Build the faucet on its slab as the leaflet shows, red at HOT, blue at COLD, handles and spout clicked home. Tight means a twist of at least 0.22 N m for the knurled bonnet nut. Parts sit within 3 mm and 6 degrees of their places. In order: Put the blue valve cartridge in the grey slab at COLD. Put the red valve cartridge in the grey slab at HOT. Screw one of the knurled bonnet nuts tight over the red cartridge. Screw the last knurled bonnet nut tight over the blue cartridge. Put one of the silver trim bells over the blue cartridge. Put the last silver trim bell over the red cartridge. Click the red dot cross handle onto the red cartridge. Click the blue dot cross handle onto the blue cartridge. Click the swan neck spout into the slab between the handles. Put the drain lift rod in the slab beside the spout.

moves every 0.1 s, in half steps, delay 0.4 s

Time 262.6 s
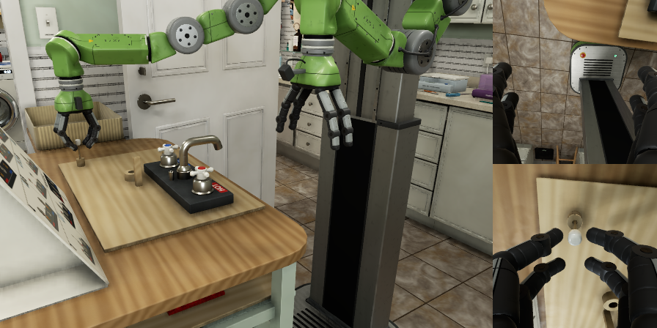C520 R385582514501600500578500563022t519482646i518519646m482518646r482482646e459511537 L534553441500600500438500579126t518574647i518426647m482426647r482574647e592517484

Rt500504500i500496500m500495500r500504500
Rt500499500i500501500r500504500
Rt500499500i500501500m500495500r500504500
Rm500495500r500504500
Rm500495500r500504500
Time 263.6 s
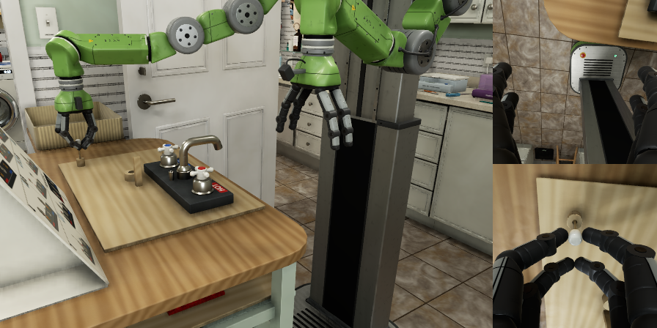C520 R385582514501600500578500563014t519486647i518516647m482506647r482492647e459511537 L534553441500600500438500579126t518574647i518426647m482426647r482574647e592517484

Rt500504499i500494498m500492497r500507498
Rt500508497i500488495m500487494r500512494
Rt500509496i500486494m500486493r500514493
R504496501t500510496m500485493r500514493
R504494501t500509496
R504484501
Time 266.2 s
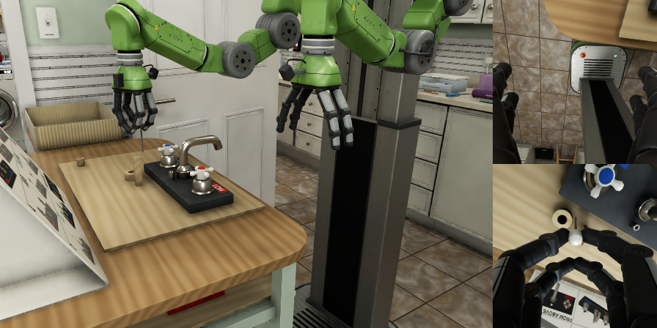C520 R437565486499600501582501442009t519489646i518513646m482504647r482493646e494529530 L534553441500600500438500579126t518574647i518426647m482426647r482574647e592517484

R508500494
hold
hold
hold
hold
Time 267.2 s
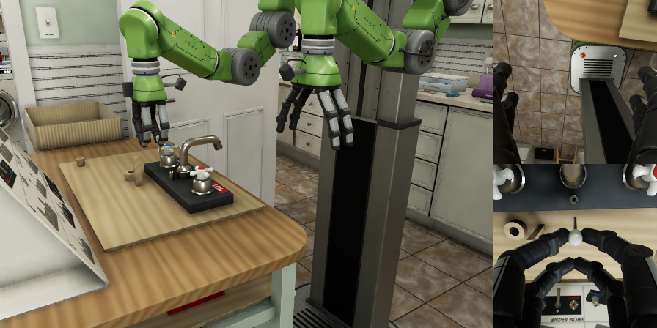C520 R447567471500600500554500416009t519489646i518513646m482504647r482493646e495530525 L534553441500600500438500579126t518574647i518426647m482426647r482574647e592517484

R515506511
R514504509
R511504506
R507502504
hold
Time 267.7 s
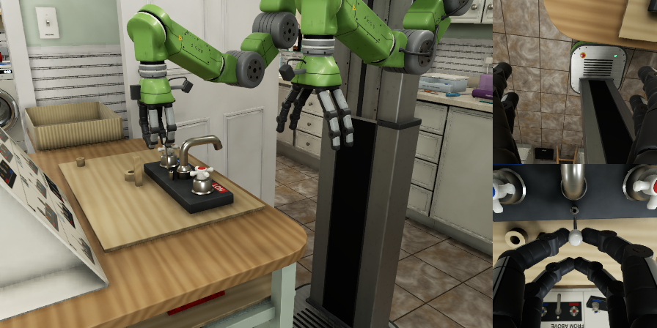C520 R451569473500600500554500416009t519489646i518513646m482504647r482493646e498533528 L534553441500600500438500579126t518574647i518426647m482426647r482574647e592517484

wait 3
R502500501
R502502501
R501504503
R499506502
R499506502
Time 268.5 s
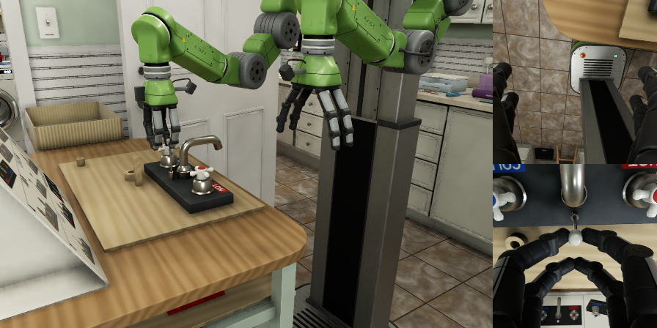C520 R452569474500600500554500416009t519489646i518513646m482504647r482493646e499533529 L534553441500600500438500579126t518574647i518426647m482426647r482574647e592517484

hold
hold
hold
R502504501
R502510501
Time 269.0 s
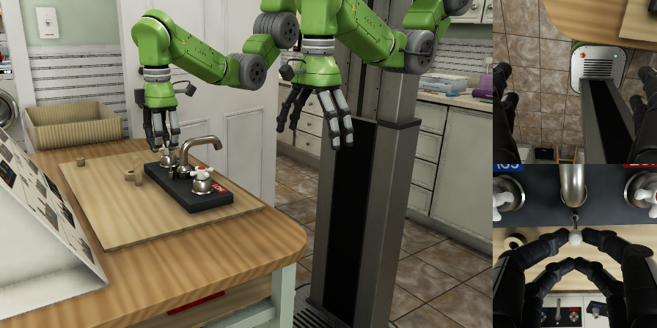C520 R452571474500600500554500416009t519489646i518513646m482504647r482493646e499534529 L534553441500600500438500579126t518574647i518426647m482426647r482574647e592517484

R501514503
R501514503
R502512501
R502510501
R501508503
R501504503
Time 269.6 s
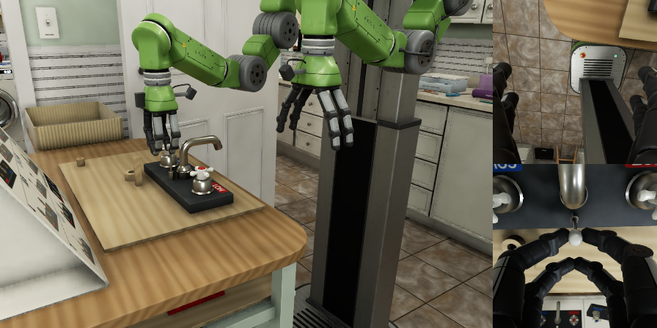C520 R452573474500600501554500416009t519489646i518513646m482504647r482493646e500536529 L534553441500600500438500579126t518574647i518426647m482426647r482574647e592517484

hold
hold
hold
Rt500505498i500493498m500493497r500507497
Rt500500501i500499500m500499500r500501500
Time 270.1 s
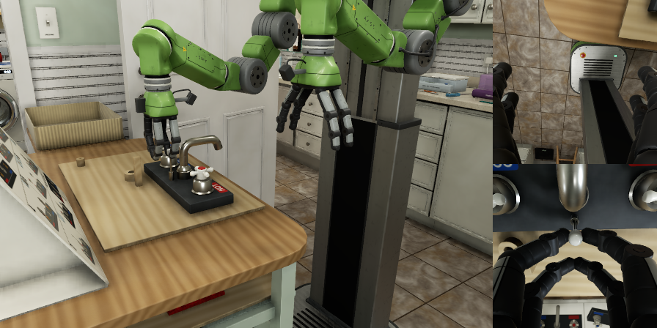C520 R452576474500600500554500416009t519489646i518513646m482504647r482493646e500537529 L534553441500600500438500579126t518574647i518426647m482426647r482574647e592517484

Rt500499500i500501500m500501500r500499500
R502496501t500498500i500502500m500502500r500499500
Rt500498499i500502499m500502499r500498499
R501494503t500497499i500503499m500502499r500497499
R501482503t500492500i500508500m500512500r500488500
R498468499t500487500i500513500m500519500r500483500
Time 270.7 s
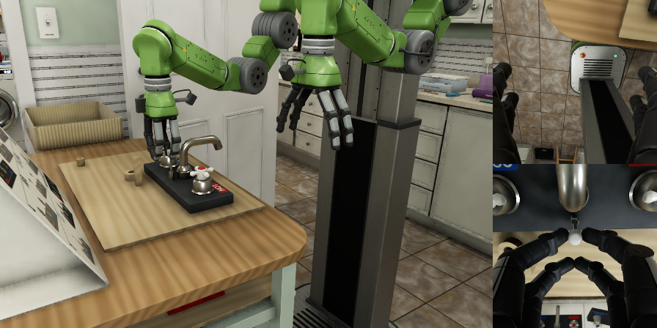C520 R452575474500600500554500416013t519487647i518515647m482506647r482492647e500537529 L534553441500600500438500579126t518574647i518426647m482426647r482574647e592517484

R489462494t500488500i500512500m500519500r500484500
R479464487t500494500i500507500m500512500r500490500
R458470473i500501500
R439476463
R425476454
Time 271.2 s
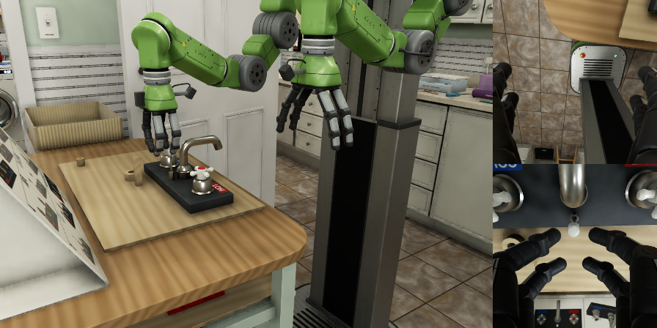C520 R451570473500600500554500416037t519474646i518527646m482522647r482477646e499534528 L534553441500600500438500579126t518574647i518426647m482426647r482574647e592517484

R423476451
R435478460497500501500
R456484473
R478490489
hold
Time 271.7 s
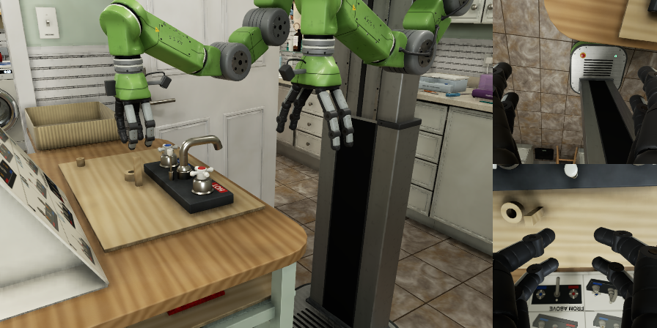C520 R435564463501600501554501416040t519472646i518528646m482528647r482473646e485524516 L534553440500600500438500579126t518574647i518426647m482426647r482574647e592517484

hold
hold
hold
hold
hold
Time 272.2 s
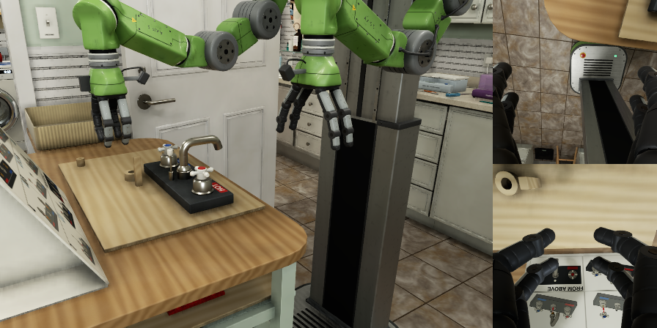C520 R429561459500600500554500416040t519472646i518528646m482528647r482472646e481519513 L534553441500600500438500579126t518574647i518426647m482426647r482574647e592517484

hold
hold
hold
hold
hold
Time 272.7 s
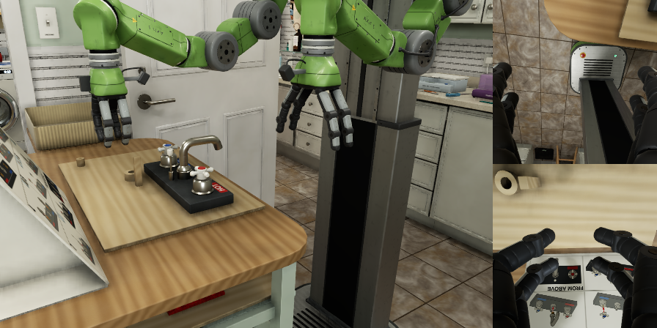C520 R429562459500600500554500416040t519472646i518528646m482528647r482472646e481520513 L534553441500600500438500579126t518574647i518426647m482426647r482574647e592517484

hold
hold
hold
hold
hold
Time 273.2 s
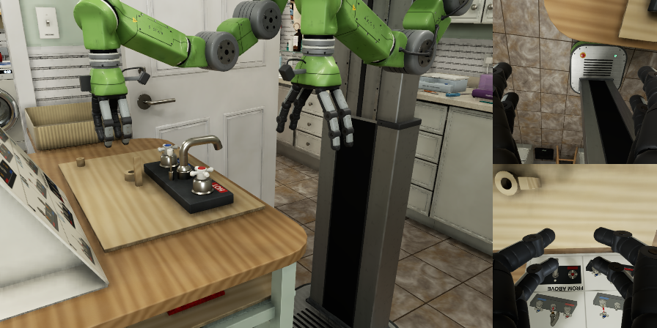C520 R429562459500600500554500416040t519472646i518528646m482528647r482472646e481520513 L534553441500600500438500579126t518574647i518426647m482426647r482574647e592517484

hold
hold
hold
hold
hold
